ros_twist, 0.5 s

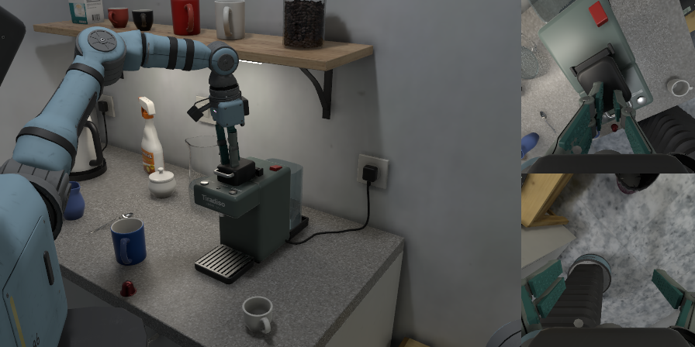R 552 -214 149, 0 0 -100, 0 -100 0, 120. L 371 541 280, 8 8 -99, 27 -96 -6, 14. Camera 274 -481 698, 14 90 -41, 99 -16 -1

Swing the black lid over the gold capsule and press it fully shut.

right_twist: {linear: {x: 0.000, y: 0.001, z: 0.000}, angular: {x: 0.00, y: 0.00, z: 0.00}}
right_gripper: {position: 0.120}
left_twist: {linear: {x: -0.007, y: -0.016, z: 0.091}, angular: {x: 0.01, y: -0.01, z: 0.00}}
left_gripper: {position: 0.050}
